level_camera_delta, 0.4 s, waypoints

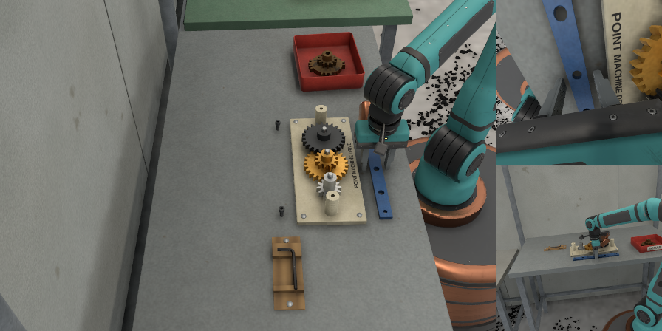R 263 958 886, 0 100 0, -100 0 0, 44. Camera 971, -3 73 68, 100 4 0

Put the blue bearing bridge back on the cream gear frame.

R500501500500500500460
